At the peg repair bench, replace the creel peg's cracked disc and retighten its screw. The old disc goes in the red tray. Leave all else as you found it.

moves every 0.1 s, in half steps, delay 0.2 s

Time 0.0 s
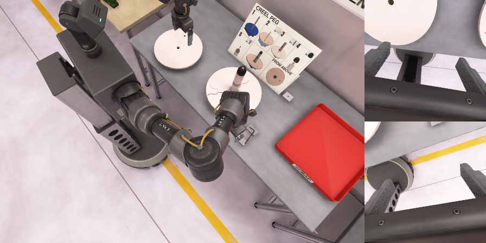C570 R546729323500600500557500418110e511642275 L495703438500600500557500418110e435613462

hold
R500496500 L500496500
R500488500e500488500 L500488500e500488500
R500476500e500476500 L500476500e500476500
R500466500e502464501 L498466499e501464503
R497458501e500458500 L497458501e500458500
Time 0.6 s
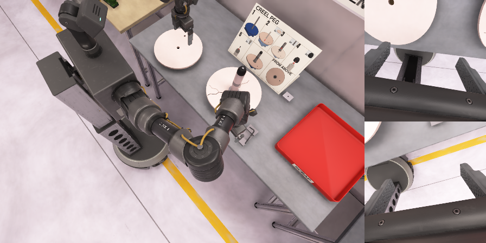C570 R546726323500600500557500418110e511639275 L495701438500600500557500418110e435611462

R497446501e498452499 L499448502e496452499
R500446500e496452501 L500446500e495452496
R500450500e497454501 L500450500e496456499
R500460500e500460500 L500460500e500460500
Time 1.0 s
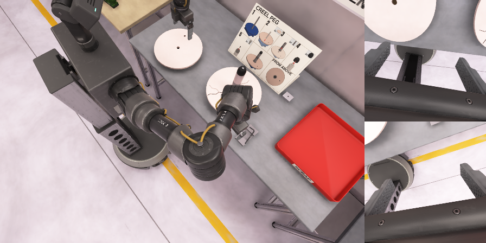C570 R546716323500600500557500418110e510630275 L495690438500600500557500418110e434601462

R500460500e500460500 L500462500e502460501
R500458500e500458500 L500458500e500458500
R500458500e500458500 L498458499e499458502
R498458499e500458500 L497458501e500458500
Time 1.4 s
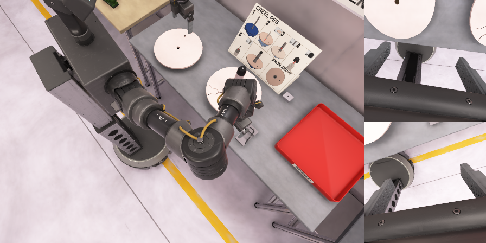C570 R546707323500600500557500418110e510621275 L495682438500600500557500418110e434592462

R497456501e500456500 L499456502e500456500
R499456502e500456500 L500456500e500456500
R500458500e500458500 L500458500e500458500
R500458500e500458500 L500460500e500458500
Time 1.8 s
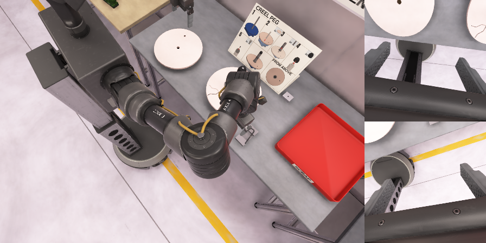C570 R546698323500600500557500418110e510612276 L495672438500600500557500418110e434583462

R500460500e500458500 L500460500e502458501
R500456500e500458500 L498456499e500458500
R500458500e500460500 L497458501e500458500
R499458502e500458500 L499458502e500458500
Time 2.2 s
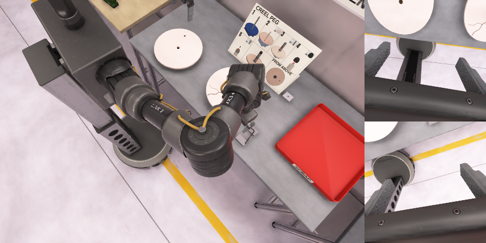C570 R546689322500600500557500418110e510603276 L495664438500600500557500418110e434574462

R497462501e502460501 L500462500e502460501
R498468499e503464499 L500468500e505462504
R500478500e504474499 L500478500e505472504
hold
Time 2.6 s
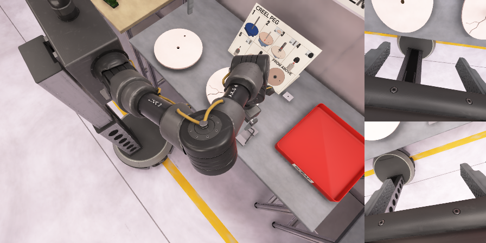C570 R546681323500600500557500418110e510595275 L495656438500600500557500418110e435566462

hold
hold
hold
hold
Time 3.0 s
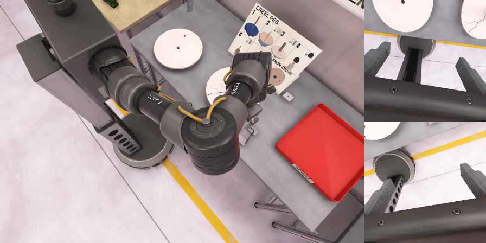C570 R546680323500600500557500418110e511593275 L495655438500600500557500418110e435564462

B500500499
B500500494
B500500488
B500500480
R499500496 B500500473
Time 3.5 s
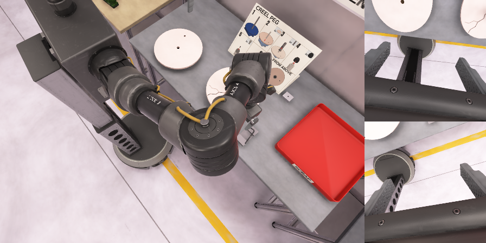C570 R545680321500600500556500417110e509593274 L496655437500600500556500417110e436564462

B500500466
B500500460
L499498497 B500500453
R498498499 B500500447
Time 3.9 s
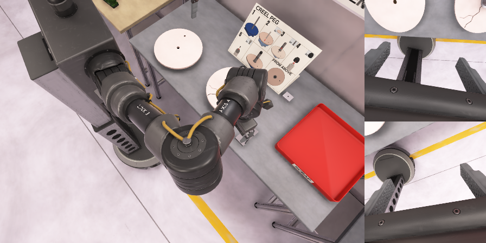C570 R539680306500600500548500412110e499593263 L501655427500600500548500412110e444564458

B500500442
L501500498 B500500438
B500500432
B500500428
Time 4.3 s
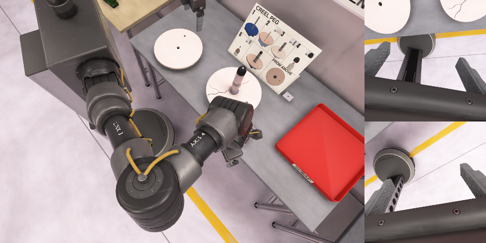C570 R525680284500600500532500405110e478593248 L508654409500600500533500405110e457564449

B500500425
R498500499 L498498499 B500500421
R496498499 B500500418
B500500416
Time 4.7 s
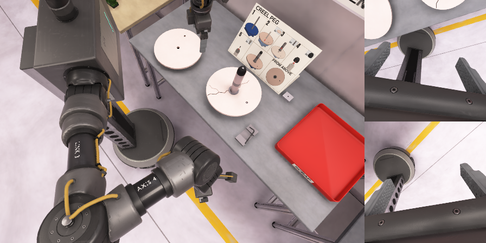C570 R501680258500600500511500401110e448593234 L512655384500600500511500401110e471564434

B500500415
B500500413
B500500414
B500500413
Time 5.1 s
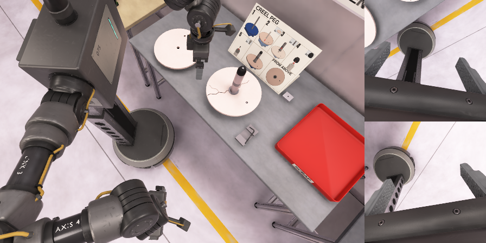C570 R468680236500600500486500401110e410593226 L510654355500600500486500401110e482564414

B500500414
B500500414
B500500417
B500500420
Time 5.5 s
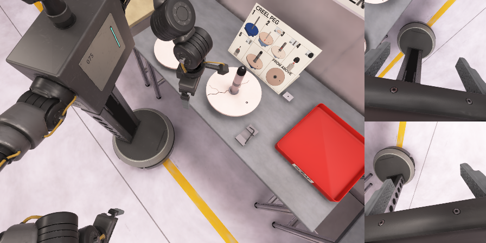C570 R430680223500600500461500408110e371593227 L501654328500600500461500408110e489564391

B500500423
B500500426
B500500432
B500500435
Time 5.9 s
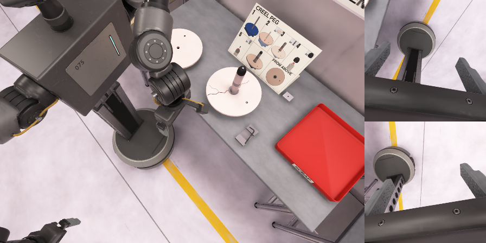C570 R393680220500600500441500419110e337593238 L486654305500600500441500419110e489564370

R502500501 L501500503 B500500440
R502500501 B500500446
B500500451
R504498501 B500500457
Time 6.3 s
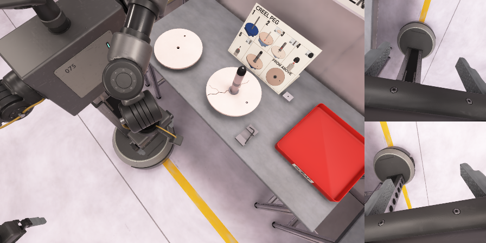C570 R365680223500600500428500431110e313593251 L472654291500600500428500431110e486564354

B500500464
L503500503 B500500470
B500500477
B500500484
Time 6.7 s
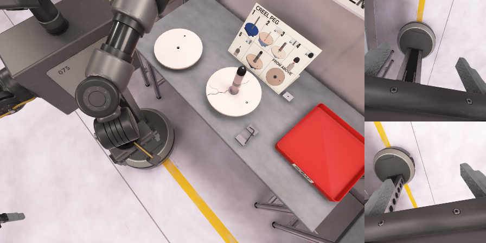C570 R348680227500600500420500440110e300593261 L462654283500600500420500440110e483564344

R504500499 L504500501 B500500492
B503500497
B511500500
B524500500
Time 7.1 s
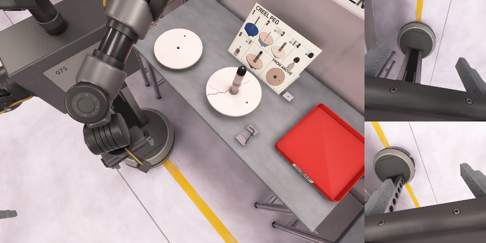C570 R344680229500600500418500442110e297593263 L459654281500600500419500442110e483564341

B538500500
B550500500
B558500500
B562500500
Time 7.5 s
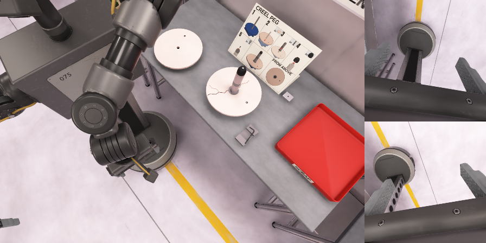C570 R352680218500600500418500442110e305593252 L467654271500600499418500442110e491564329

B563500500
B562500500
L496496507 B557500500
B548500500
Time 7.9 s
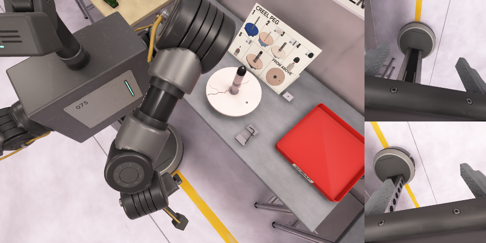C570 R368680195500600500418500442110e320593230 L483655247500600500418500442110e506564308

B538500500
B526500500
B512500500
B502500503
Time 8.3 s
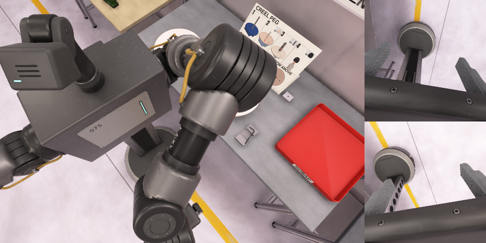C570 R378681180500600501418500442110e330593216 L493655233500600501418500442110e516564294

B499500509
B499500518
B500500526
B500500534
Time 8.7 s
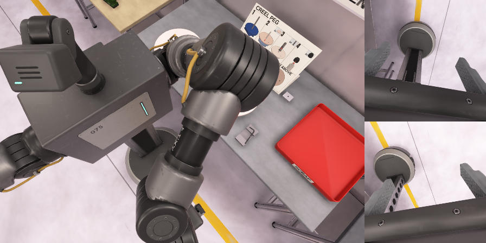C570 R380680181500600500420500440110e333593213 L494654236500600500420500440110e517564296

R508502494 L510504495 B500500541
B500500548
R500496506 B500500553
R500496506 B500500559
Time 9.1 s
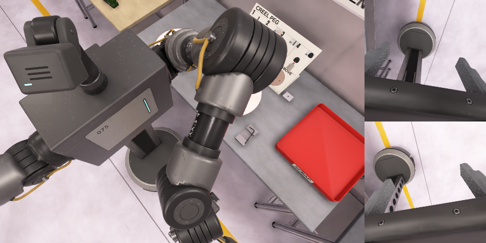C570 R400681174500600500427500431110e347593203 L507655242500600500427500431110e521564306

B500500565
B500500570
B500500575
L503500503 B500500577
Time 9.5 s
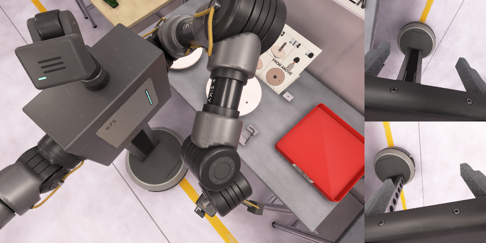C570 R429680172500600500442500419110e373593189 L521654259500600500442500419110e524564323

R501498503 B500500580
B500500584
B500500585
B500500587
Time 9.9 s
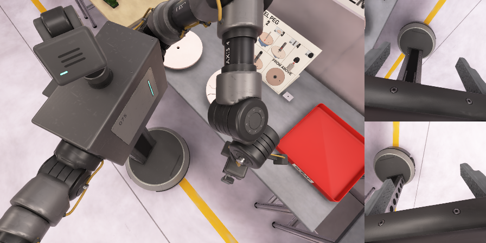C570 R466680175500600500462500407110e408593179 L535654282500600500462500407110e523564345

B500500586
B500500585
B500500584
B500500582
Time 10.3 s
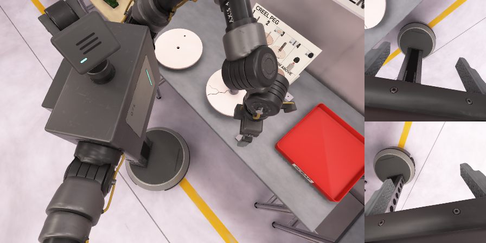C570 R505680189500600500487500401110e447593178 L544654310500600500487500401110e516564368

B500500579
B500500575
B500500571
B500500566
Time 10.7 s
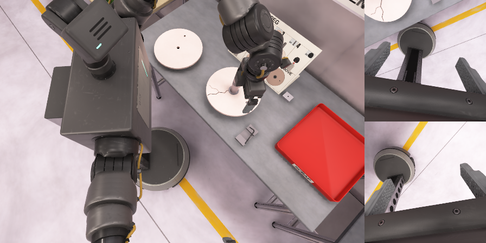C570 R535680210500600500510500401110e482593186 L546654337500600500510500401110e505564386

L499500497 B500500562
B500500556
B500500549
R498498499 B500500541
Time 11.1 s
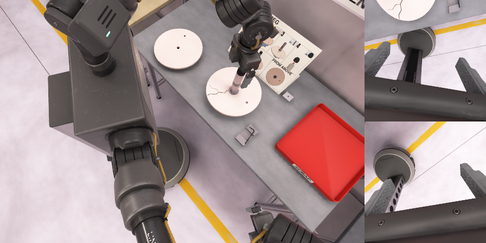C570 R556680231500600500528500404110e507593198 L543655357500600500529500404110e493564399

R497500497 B500500535
B500500528
B500500520
B500500512
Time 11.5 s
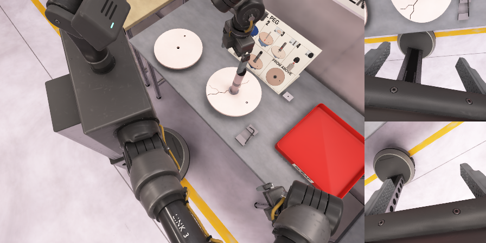C570 R565680245500600500539500408110e521593206 L539655369500600500539500408110e486564405

R499500497 L501500496
hold
hold
L498498499
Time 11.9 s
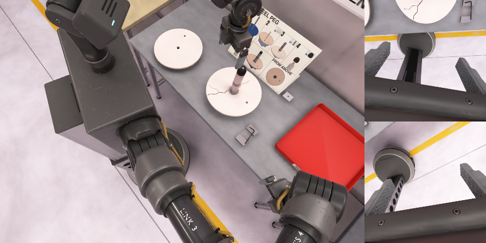C570 R567680248500600500541500409110e523593208 L538655371500600500541500409110e484564406

hold
hold
R501500504501500498460 L501500504500500500460
R505508510504496493460e496500499 L508506515500498500460
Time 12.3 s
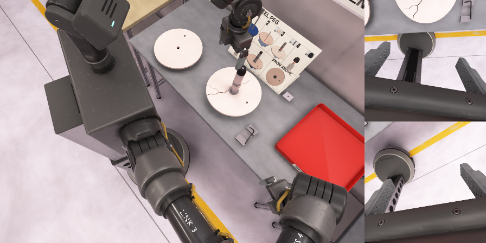C570 R567680248500600500540500409110e523593208 L538654371500600500541500409110e484564406

R512520521509490486460e492504491 L519514531500496500460
R522536541515482473460 L538526559500492500460
R531550559522476463460 L553538582500488500460
R538560571527472456471 L558556588500488500460
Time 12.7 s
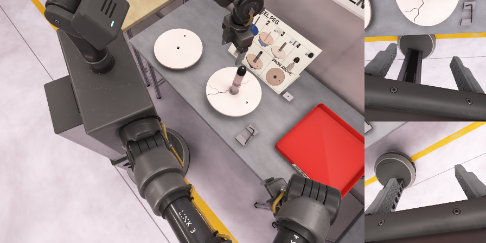C570 R569684252510599507547501412079e522596205 L542657377500600500543500410075e486566408

R539560574529470455500 L554568581500490500470
R538556571529472455500e480630458 L542580564
R534554570527472456500e483584475 L531586548
R533552574527472454500e491554489 L521576534
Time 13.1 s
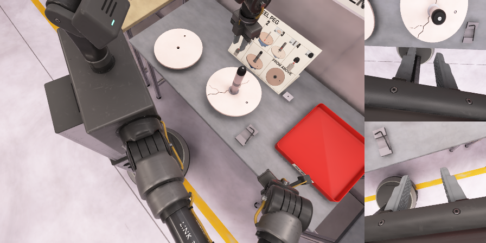C570 R577697266536588530564500423050e519621195 L553671394499600500549500413030e494577415

R532552576528470452500 L513556525
R533552574530470453500 L506532515
R532554571531470451500 L503512505
R530554569528472452500
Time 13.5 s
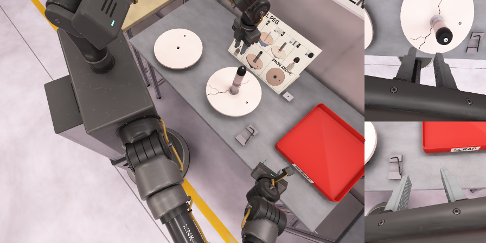C570 R584708282552565555578491438050e519636194 L556683400499600500549500413030e500585417

R525556567527474456500
R514558566521480467500
R504560566513486479500
R492562563504494493500
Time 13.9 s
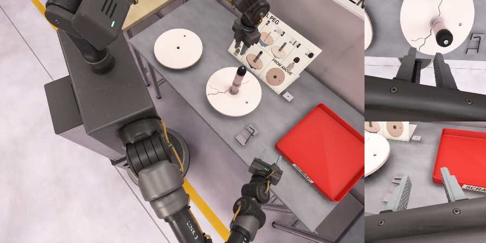C570 R589720296555537575584478450050e516667199 L557683399500600500549500413030e500585417

R481564559498502508500
R469570551488512525500
R460570546481518538500
R452570543477522545500
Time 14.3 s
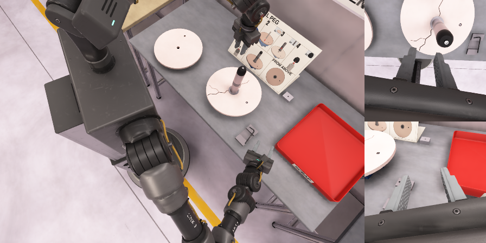C570 R586733308554541574584481450050e516683208 L557683400500600500549500413030e500585417

R450568543474524546500
R459554535479520539500
R474536521485512527500
R484518510491506514500
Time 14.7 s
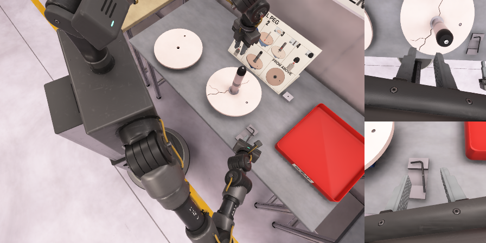C570 R577747317547567557579497438050e521691217 L557683400500600500549500413030e500585417

R493508502
hold
hold
hold
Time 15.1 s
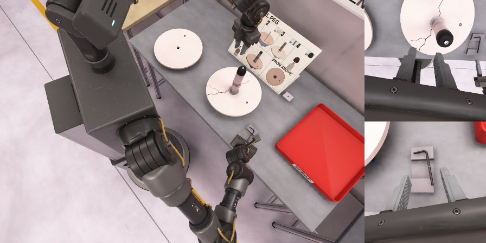C570 R575750318545572553577500436050e522692220 L557683399500600500549500413030e500585417

hold
hold
R499500502 L499500502
hold
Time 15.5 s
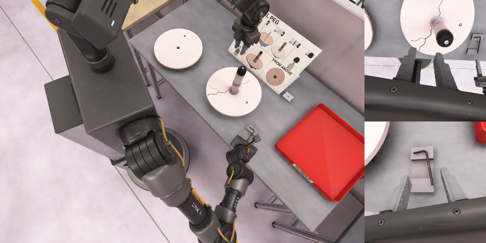C570 R575750318545572553577500436050e522692220 L557683400500600500549500413030e500585417

hold
R503508503497500503476
R506520506494500504500
R513540511491500510500
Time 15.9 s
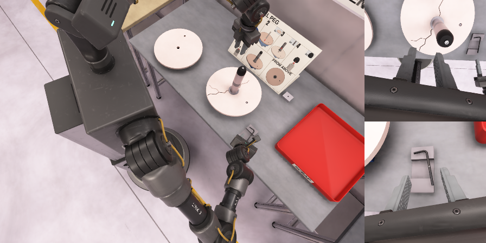C570 R575750319544572553577500436050e523693221 L557683400500600500549500413030e500585418

R518556516487500513500
R522558518486500512500
R520554517487500508500
R516542516492500506500
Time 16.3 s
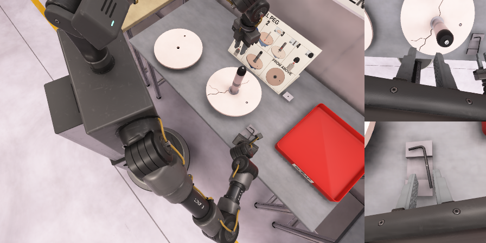C570 R578761322538580547577501436026e527697230 L557683400500600500549500413030e500585418

R511530512
R506518508
R504510506
hold
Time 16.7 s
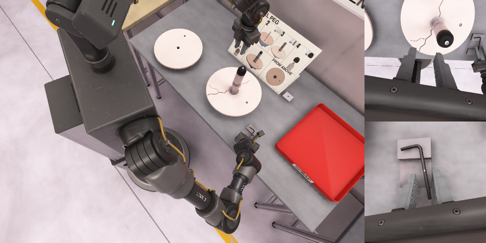C570 R581768324536582544577500436026e529700236 L557683400500600500549500413030e500585418

hold
R500500500500500500474
hold
hold
